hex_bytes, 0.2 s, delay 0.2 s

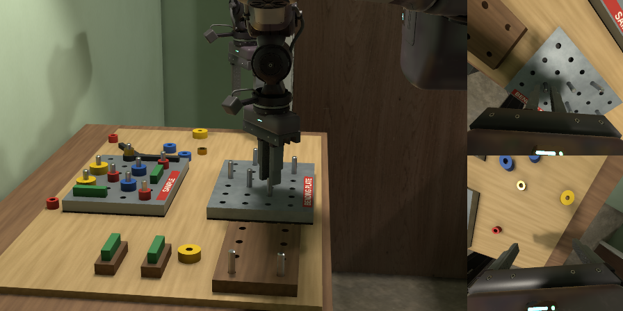R 31 404 1583, 0 100 0, -40 0 92, 110. L 66 448 1183, 0 100 0, -54 0 84, 20. Base. Camera 523, 0 33 94, 100 0 0

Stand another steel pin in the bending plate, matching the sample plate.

8008008008008008000009526B275A80480A800C73800800800
